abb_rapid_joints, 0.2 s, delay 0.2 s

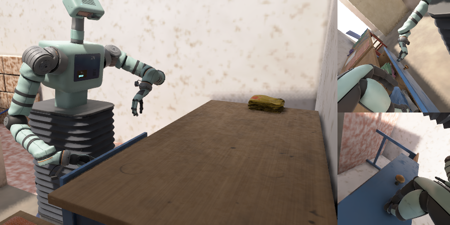R joints -18 11 11 102 116 -60 -159, 368 -276 712, 96 1 -27, -1 100 0, 0, tips 11 38 103, 18 37 103, 4 38 102. L joints 59 44 -52 118 98 -78 9, 387 20 883, 0 0 -100, -3 100 0, 39, tips 13 -14 105, 18 -65 106, 4 -65 105. Torso joints 219. Base. Camera 1065 -1082 1214, -41 88 -25, 90 43 1
T_ROB_R: MoveAbsJ [-18.4,11.1,10.8,102.2,115.7,-59.5,-159.3], vmax, fine, tool0;
T_ROB_R: g_MoveTo 0.0;
T_ROB_R: Set_thumb [11.5,38.1,103.0];
T_ROB_R: Set_index [17.5,36.6,103.4];
T_ROB_R: Set_middle [4.1,38.2,101.9];
T_ROB_L: MoveAbsJ [58.5,43.7,-52.4,117.6,97.7,-77.9,9.0], vmax, fine, tool0;
T_ROB_L: g_MoveTo 38.6;
T_ROB_L: Set_thumb [12.5,-13.8,104.6];
T_ROB_L: Set_index [18.1,-65.0,105.5];
T_ROB_L: Set_middle [3.6,-65.0,105.1];
Set_torso [218.8];
Set_base [0.0,0.0,0.0];

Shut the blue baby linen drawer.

T_ROB_R: MoveAbsJ [-12.0,12.4,10.2,98.4,113.0,-57.6,-156.7], vmax, fine, tool0;
T_ROB_R: Set_thumb [18.5,71.2,80.0];
T_ROB_R: Set_index [14.5,16.5,89.1];
T_ROB_R: Set_middle [4.1,28.7,98.0];
T_ROB_L: MoveAbsJ [58.5,43.6,-52.4,117.4,97.9,-77.9,8.8], vmax, fine, tool0;
T_ROB_L: g_MoveTo 38.4;
T_ROB_L: Set_thumb [12.7,-13.2,104.4];
T_ROB_L: Set_index [18.0,-65.3,105.3];
T_ROB_L: Set_middle [3.6,-65.2,104.9];
Set_base [-0.2,0.1,0.0];
